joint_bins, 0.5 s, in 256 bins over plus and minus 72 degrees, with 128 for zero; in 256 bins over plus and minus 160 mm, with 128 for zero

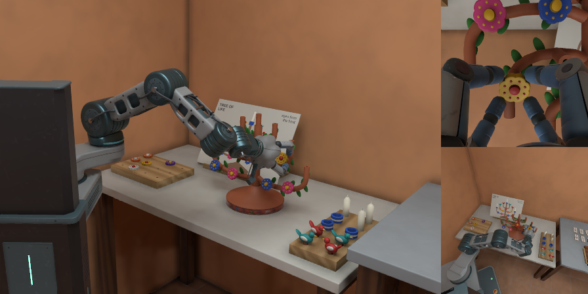R joints 46 75 55 80 -67 11 -90, 190 -677 214, 70 -59 -40, 67 35 65, 42, tips 0 -31 156, 31 0 157, 0 30 157, -30 0 157. Torso joints 575. Base. Camera -1284 -445 712, 95 -2 -30, -2 -100 2

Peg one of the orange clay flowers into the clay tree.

117 149 114 148 125 134 119 82 128 124 129 132 128 129 128 131 128 124 128 129 128 128 128 128
